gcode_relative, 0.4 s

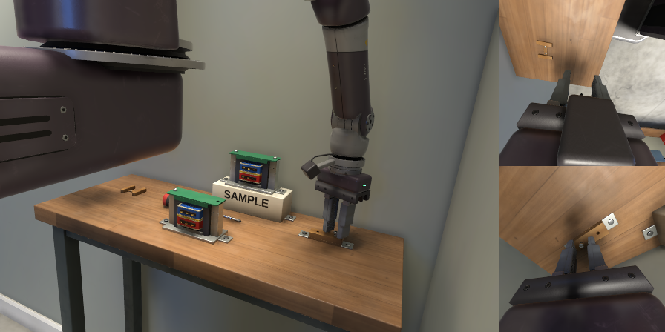R 507 -311 32, -1 0 -100, 43 91 -1, 25. L 382 212 148, -1 1 -100, -100 0 1, 43. Base. Camera -141 -394 323, 88 39 -27, 42 -90 7

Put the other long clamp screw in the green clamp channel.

T1 G91 G1 X-0.4 Y0.5 Z-0.5 A0.0 B0.2 C0.0 S0.0
